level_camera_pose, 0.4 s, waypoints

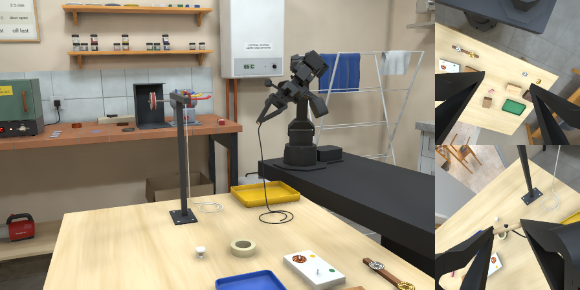R 111 134 934, -68 71 -18, 0 25 97, 38. L 498 71 472, -6 100 -2, 42 1 -91, 66. Camera 423, -1 21 98, 100 3 0
R528534484432571482500525597038 L624518368494600498542501409066

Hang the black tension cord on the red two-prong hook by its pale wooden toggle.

R518520486415549478476502597035
